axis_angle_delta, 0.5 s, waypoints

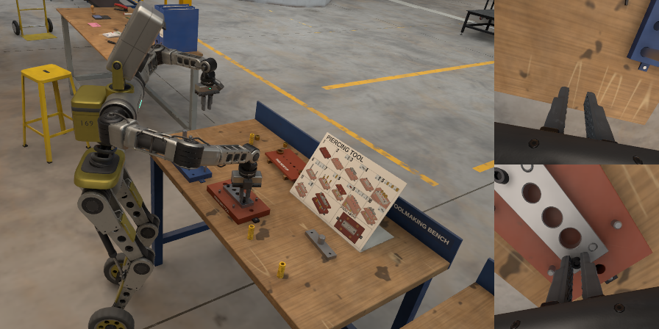R 527 -200 58, 0 1 -100, 100 5 0, 12. L 375 358 192, 0 0 -100, -87 -50 0, 22. Base. Camera 322 -1542 1032, 13 85 -51, 99 -9 10

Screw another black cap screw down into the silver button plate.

right position: 0.0 0.1 0.0; rotation: 0.00 -0.01 -1.00 64.6; gripper: 0.0
left position: 0.0 0.0 0.0
base: 0.0 0.0 0.0
